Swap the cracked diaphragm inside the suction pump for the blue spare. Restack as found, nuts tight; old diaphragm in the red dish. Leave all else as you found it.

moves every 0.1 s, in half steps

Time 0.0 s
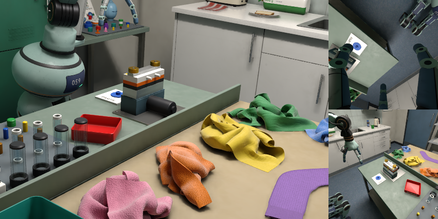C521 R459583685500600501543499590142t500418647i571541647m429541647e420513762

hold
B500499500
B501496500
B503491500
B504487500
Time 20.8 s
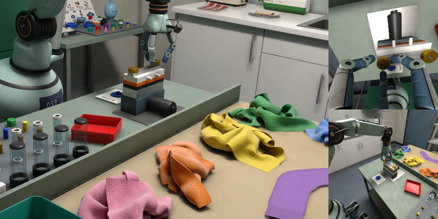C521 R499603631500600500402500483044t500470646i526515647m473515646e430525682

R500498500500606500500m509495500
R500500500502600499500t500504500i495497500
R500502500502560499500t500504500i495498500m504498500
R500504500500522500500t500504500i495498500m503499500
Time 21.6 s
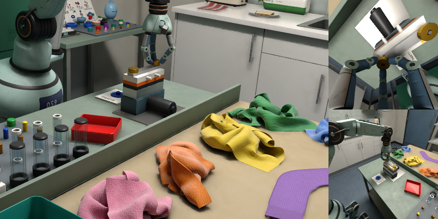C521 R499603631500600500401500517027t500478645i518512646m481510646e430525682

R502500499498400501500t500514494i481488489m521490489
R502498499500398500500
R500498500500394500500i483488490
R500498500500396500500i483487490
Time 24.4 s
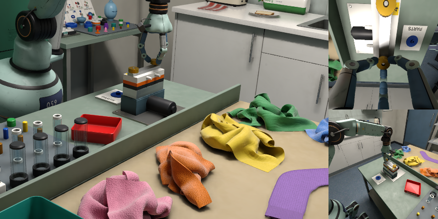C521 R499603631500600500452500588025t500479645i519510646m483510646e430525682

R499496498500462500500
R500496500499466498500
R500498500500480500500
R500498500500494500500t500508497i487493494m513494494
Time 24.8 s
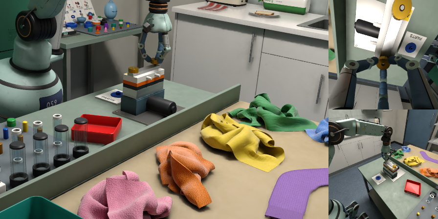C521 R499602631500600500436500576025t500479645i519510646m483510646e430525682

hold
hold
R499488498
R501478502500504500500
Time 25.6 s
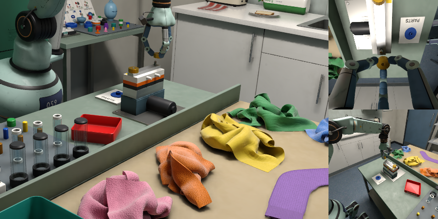C521 R502600638500600500471500596026t500479646i519510646m483510646e430524685

R530538568502610499500t500512494i482490490m518491490
R530546568501614497500t500513494i481489489
R528554564502614499500
R526556558502612499500
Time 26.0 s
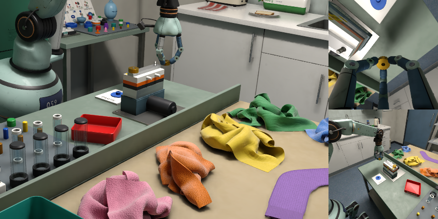C521 R508610653500600500553500585025t500479645i519510646m483510646e433524689

R524560553501614497500
R521566550501614497500
R518574542502614499500
R515576535502612499500
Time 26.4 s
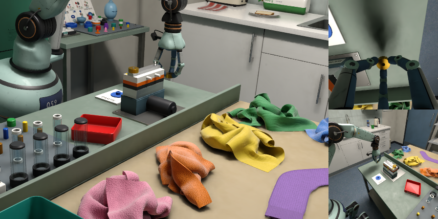C521 R513626663500600500599500516025t500479645i519510646m483510646e437527691

R511572524502604499500
R505564513501588497500
R502550506501556497500
R499532503500524500500
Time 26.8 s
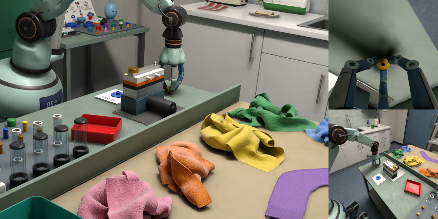C521 R514638665500600500593500463025t500479645i519510646m483510646e442531691

R500514500500506500500
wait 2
R500502500500500500500t500510496i485492493m514493493
Rt500503499i495497498m505497498
Rt500499500i501500500m499500500
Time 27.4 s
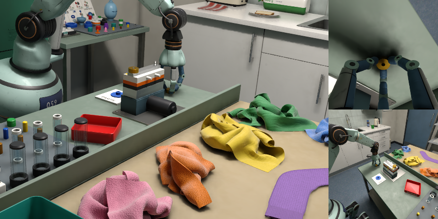C521 R514639665500600500592500461026t500479645i519510646m483510646e443532691

R500498500500500500500t500497500i503501500m497502500
R499480498500510500500t500496500i503502500m497502500
R499454496500526500500
R495428491500558500500i502502500m497502500
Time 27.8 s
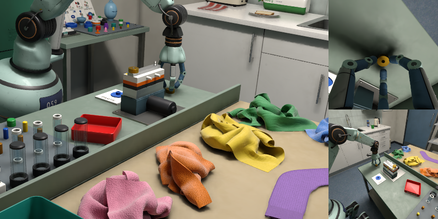C521 R514634665500600500588500453033t500475646i522512646m480512646e441530691

R490412485500588500500t500499500m497502500
R484408474502600499500t500498500i502501500
R480408463502606499500t500498501
R473416450500606500500i501501500m499500500
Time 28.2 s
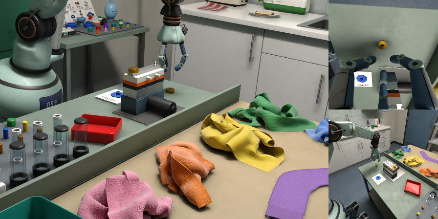C521 R511615660501600500536500407038t500473646i524513646m477514646e434524692

R467424442500606500500
R463432435500606500500
R461442431500604500500
R458450424500606500500
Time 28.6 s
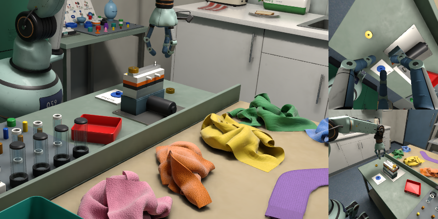C521 R504601648500600500467500406039t500472646i524514646m476514646e428521689

R457456420500606500500
R454466417500604500500
R453474415500606500500
R452486411500606500500
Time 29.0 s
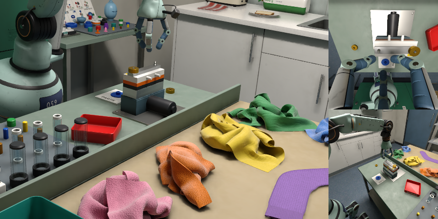C521 R493591627500600500405500469039t500472646i524514646m476514646e426522683

R452498413500604500500
R458518422500600500500
R464534434500590500500
R478544459498564501500
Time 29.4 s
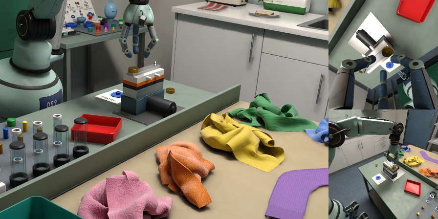C521 R484595610501600501409500541039t500472646i524514646m476514646e425526675

R491546482498540501500
R499540498500518500500
R500532500
R500520500
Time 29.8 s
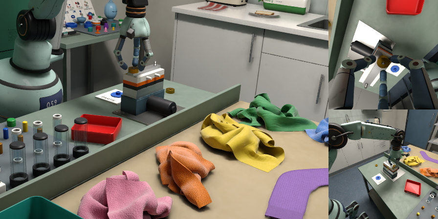C521 R483603608500600500418500558039t500472646i524514646m476514646e426527673

hold
hold
hold
Rt500511500i490495500m509495500
R500500500500502500500t500505498i494497498m505497498
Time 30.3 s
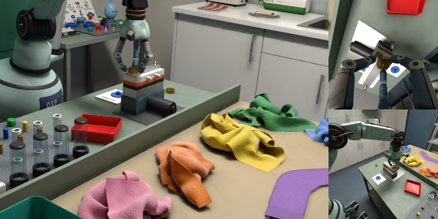C521 R483604608500600500418500557039t500472647i524514646m477514646e426527673

Rt500503500i497498500m502499500
R500500500500492500500t500503499i498498499m502498499
R500500500498452501500t500511496i488493495m512493495
R500500500498412501500t500518492i479487488m522488488
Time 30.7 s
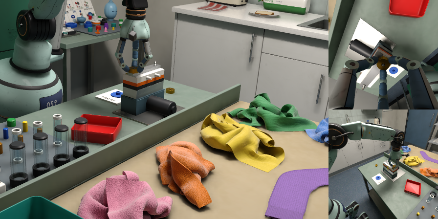C521 R483604608500600500411500545028t500479646i519511646m480511646e426527673

R500500500500394500500t500520490i476486485m526487485
R500500500500390500500
R500498500498390501500i478486486
R500498500499396503500
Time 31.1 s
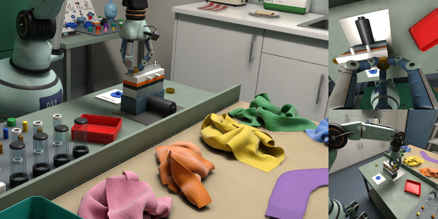C521 R483604608501600500406500465025t500480646i517511645m481510645e426527673

R500498500501436502500
hold
hold
hold
hold
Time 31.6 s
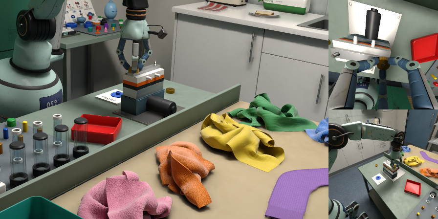C521 R483604608500600500419500441025t500480646i517511645m481510645e426527673

Ri478485486m525489486
R497498499
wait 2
Rt500510496i488493494m513494494
Rt500501500i499500500m500499500
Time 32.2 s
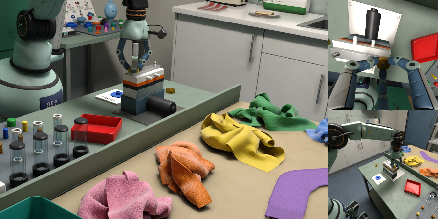C521 R483604608500600500419500441026t500479646i518510645m481510646e426527673

Rt500498500i502501500m498501500
R501498497t500496500i503502500m497502500
R504498483t500493500i506503500m495504500
R504498471t500493500i506504501m494505501
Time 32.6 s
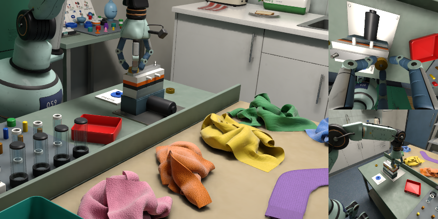C521 R483604606500600500419500441037t500473646i522513646m476513646e427528672

R492498469m495505500
R480500475
R482500498i502501500m500501500
R487500518m501499500
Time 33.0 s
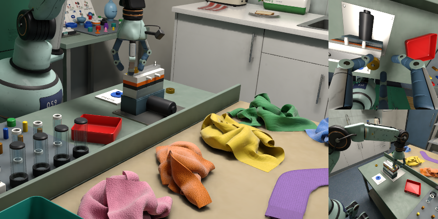C521 R481603602500600500419500441048t500466647i525515647m473516646e426530669

R486500526t500504499i501500500
R480500527t500507499
R474502521t500509499
R473502512t500510498
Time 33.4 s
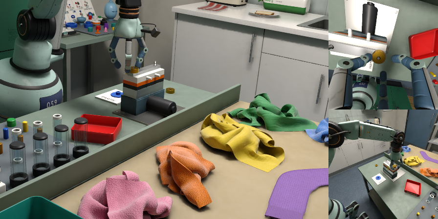C521 R478603607501600500419500441049t500463648i526515646m474515646e424525674

R473502502t500512498
R476500494t500512497
R482500486498500501500t500512497
R487500477
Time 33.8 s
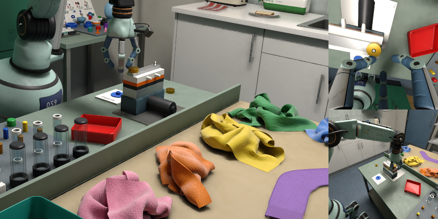C521 R472604606500600500420500440042t500474646i526515646m474515646e421523675

R495500476t500504499
R503500473t500501500
R512500474t500498500
R517500477t500497501
